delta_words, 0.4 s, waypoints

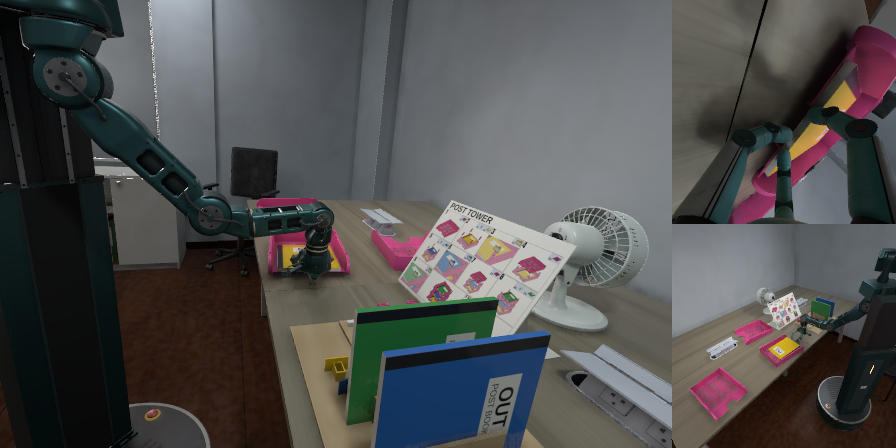R -47 440 974, -12 71 70, -12 -71 70, 38, tips 0 2 145, 35 20 153, -35 20 152. Base. Camera 1211, 2 27 96, 100 -7 0

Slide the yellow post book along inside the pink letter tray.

R left 3 down 3 away 17 tipaway 0 open 1t500500500i500500499m499501499 B500500500
